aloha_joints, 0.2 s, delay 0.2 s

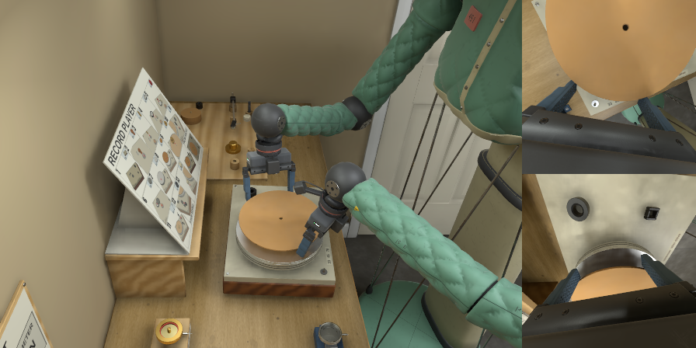R joints 18 14 -35 110 35 -106 129, 624 -3 972, -2 24 -97, -99 -11 -1, 110. L joints 20 48 -50 127 42 -83 14, 540 172 971, 17 -18 -97, -72 -70 0, 110. Torso joints 943. Base. Camera 826 932 1790, -15 -77 -62, -99 16 4
[0.350, 0.837, -0.880, 2.215, 0.727, -1.451, 0.248, 1.00, 0.312, 0.248, -0.607, 1.913, 0.617, -1.846, 2.253, 1.00, 0.943, 0.000, 0.000, 0.000]

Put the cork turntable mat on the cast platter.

[0.345, 0.829, -0.885, 2.201, 0.720, -1.426, 0.232, 1.00, 0.306, 0.245, -0.611, 1.901, 0.626, -1.831, 2.235, 1.00, 0.943, 0.000, 0.000, 0.000]
